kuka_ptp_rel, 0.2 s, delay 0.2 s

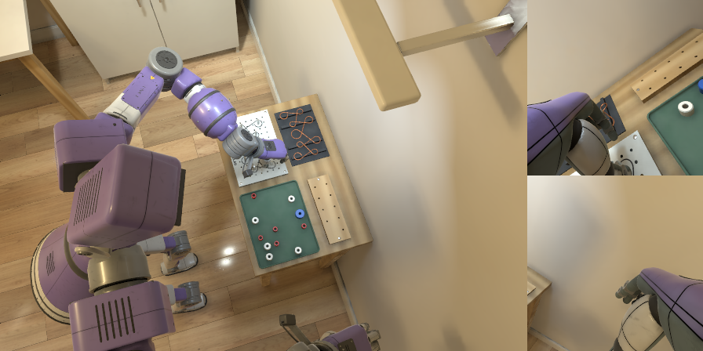R joints 21 117 20 111 102 -61 32, 473 -339 402, 0 0 -100, 100 0 0, 96, tips 15 -12 123, 21 106 124, 4 106 125, -13 107 122. L joints 91 57 -92 117 30 -64 77, 496 188 62, 0 0 -100, -100 -1 0, 23, tips 15 -20 125, 15 -74 126, 6 -43 73, -10 -40 65. Torso joints 433. Base. Camera 333 -258 1298, 9 32 -94, 96 -27 0

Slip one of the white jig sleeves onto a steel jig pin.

R: PTP_REL {A1 0.07, A2 0.02, A3 0.02, A4 0.08, A5 -0.01, A6 -0.04, A7 0.08}
L: PTP_REL {A1 0.06, A2 -7.36, A3 0.22, A4 -3.90, A5 -0.19, A6 -3.05, A7 1.70}
L: GRIP(23.1)
L: SET_middle({middle_x 0.1, middle_y -0.3, middle_z 1.1})
